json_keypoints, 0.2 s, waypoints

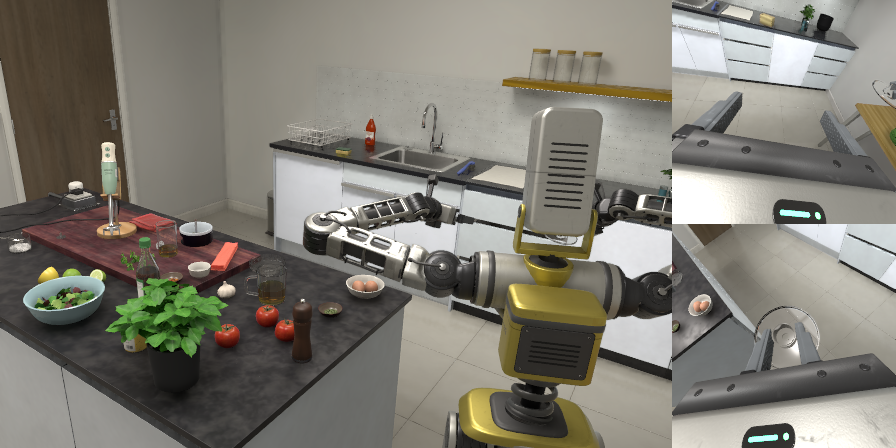R 421 -123 300, 65 44 -62, 56 -83 0, 31. L 455 182 305, 78 -53 -34, -56 -83 0, 110. Base. Camera -1068 291 831, 92 15 -36, 17 -99 3
{"right": {"points": [343.4, -175.9, 374.1, 406.7, -101.9, 299.5, 435.5, -144.1, 299.5]}, "left": {"points": [361.5, 245.0, 345.5, 418.3, 127.8, 304.8, 491.3, 235.3, 304.4]}, "base": [0.0, 0.0, 0.000]}

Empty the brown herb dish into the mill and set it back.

{"right": {"points": [343.7, -175.8, 374.0, 409.8, -105.9, 299.4, 432.9, -139.9, 299.4]}, "left": {"points": [361.8, 245.1, 345.4, 418.6, 127.9, 304.7, 491.6, 235.4, 304.3]}, "base": [15.6, -0.9, -0.028]}
